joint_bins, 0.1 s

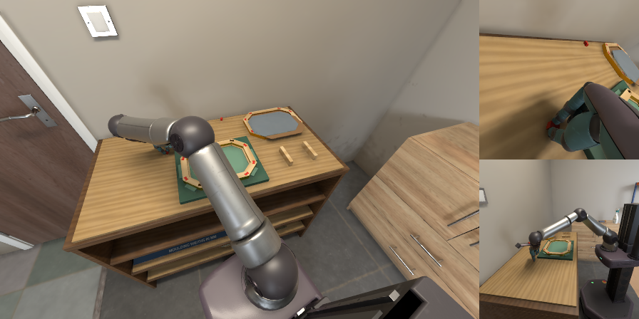R joints -10 55 23 54 -57 82 106, 692 115 29, 0 0 -100, 37 -93 0, 0, tips 15 35 125, 17 53 126, 6 43 74, -10 40 66, -22 39 60. Torso joints 536. Base. Camera 12 115 602, 59 -34 -73, -49 -87 0

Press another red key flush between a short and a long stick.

128 126 128 126 129 131 125 1 129 131 126 128 126 127 128 128 128 128 128 128 129 128 128 128 128 128 128
